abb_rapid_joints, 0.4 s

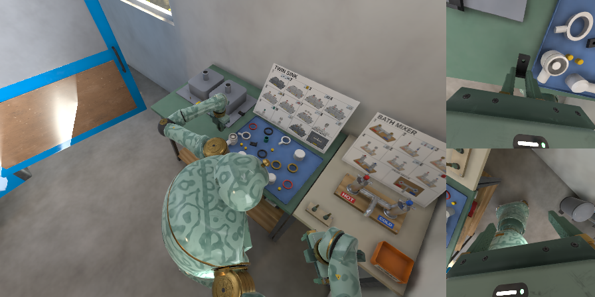R joints 136 50 -87 126 -99 123 -143, 366 -190 292, 0 0 -100, 0 -100 0, 110. L joints 115 143 -94 128 127 -122 68, 144 553 99, 0 -1 -100, 65 -76 0, 21. Torso joints 220. Base. Camera 93 -251 1067, 4 56 -83, 99 -12 -3
T_ROB_R: MoveAbsJ [136.3,50.0,-87.4,126.4,-98.9,123.0,-143.0], vmax, fine, tool0;
T_ROB_R: g_MoveTo 110.0;
T_ROB_L: MoveAbsJ [115.2,143.3,-93.6,128.1,127.2,-122.3,67.8], vmax, fine, tool0;
T_ROB_L: g_MoveTo 20.9;
Set_torso [219.7];
Set_base [0.0,0.0,0.0];

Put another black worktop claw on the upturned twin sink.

T_ROB_R: MoveAbsJ [136.3,49.9,-87.3,126.4,-98.9,123.0,-142.9], vmax, fine, tool0;
T_ROB_L: MoveAbsJ [115.3,143.3,-93.7,128.0,127.2,-122.3,67.7], vmax, fine, tool0;
T_ROB_L: g_MoveTo 12.8;
Set_base [-14.4,20.9,0.0];
